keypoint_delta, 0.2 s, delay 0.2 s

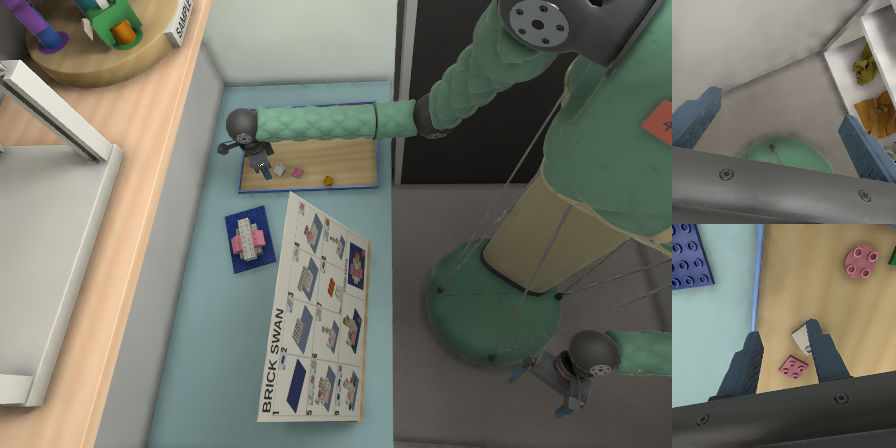R -318 971 624, 0 100 -1, -36 1 93, 41. L 373 1060 -1, -32 86 -39, -78 0 63, 110. Base. Camera 1049, -10 91 41, 99 11 0

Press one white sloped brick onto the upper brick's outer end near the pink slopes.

R511503604503500501498500498 L500500500500500500500500500 B500500500
